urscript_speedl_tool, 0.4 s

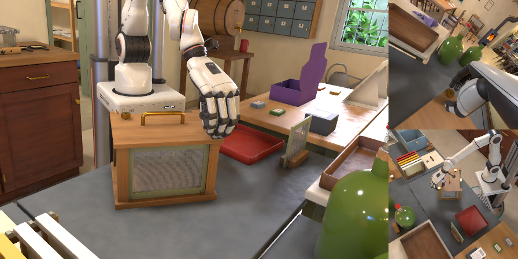R 86 331 836, 0 100 2, 69 1 -73, 42, tips 21 35 176, 30 98 178, 6 98 178, -18 99 173, -39 101 155. Base. Camera 1282, 3 38 92, 100 -8 0

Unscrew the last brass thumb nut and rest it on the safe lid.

speedl(in_tool([-0.001, 0.001, 0.002, 0.00, -0.01, 0.52]), a=5)
rq_move(176)
set_thumb([0.000, 0.000, 0.000])
set_index([0.000, 0.000, 0.000])
set_middle([0.000, 0.000, 0.000])
set_ring([0.000, 0.000, 0.000])
set_little([0.000, 0.000, 0.000])
set_base([0.000, 0.000, 0.000])
